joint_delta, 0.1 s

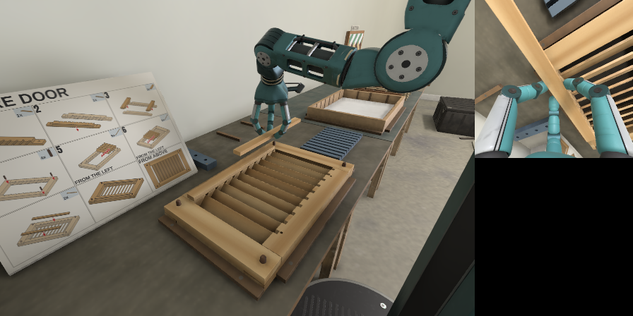R joints 16 0 100 -35 -80 -119, 386 -154 91, 0 -1 -100, -22 98 -1, 26, tips 0 -19 152, 23 13 153, -16 9 151. Torso joints 835. Base. Camera 214 478 357, 35 -80 -48, -92 -39 -2

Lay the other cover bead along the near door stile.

R424436565482452559485t500504499i489494495m506499497 B500500500
